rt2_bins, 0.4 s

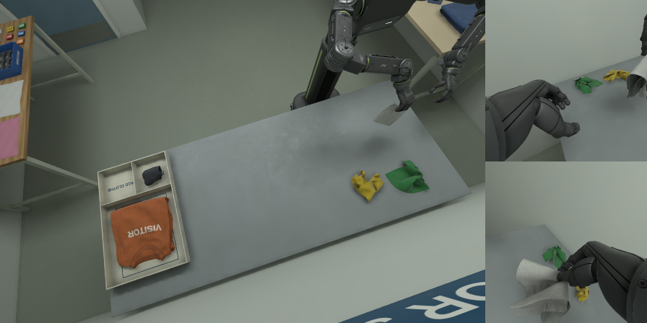R 550 -48 237, 17 3 -98, 96 20 17, 0, tips 15 36 105, 19 46 107, 3 38 105, -10 38 102, -23 40 92. L 519 181 181, 16 -53 -83, -98 1 -20, 35, tips 13 -15 105, 17 -63 105, 3 -63 105, -10 -64 102, -23 -66 92. Base. Camera 945 -894 1187, -35 3 -93, 28 96 -7

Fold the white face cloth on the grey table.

0 128 128 137 128 128 128 255 128 128 128 128 128 128 128 128 128 128 128 128 128 128 128 137 103 120 75 139 125 144 128 128 128 128 128 128 128 128 128 128 128 128 128 128 128 128 128 128
